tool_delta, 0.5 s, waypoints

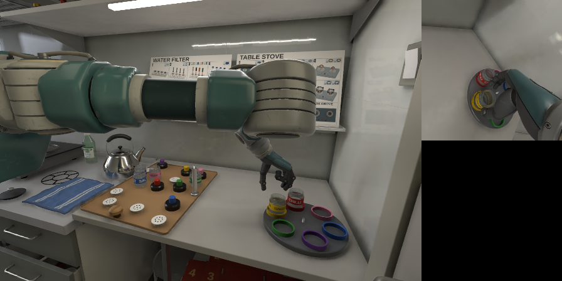R 216 330 624, 0 100 0, 99 0 13, 56, tips 16 11 125, 24 81 126, 6 82 126, -10 42 58, -22 41 52. Base. Camera 1303, 0 27 96, 100 0 0

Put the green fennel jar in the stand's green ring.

R657389494500499478504t500499500i500503500m500503500r500498508l500499507 B500500500
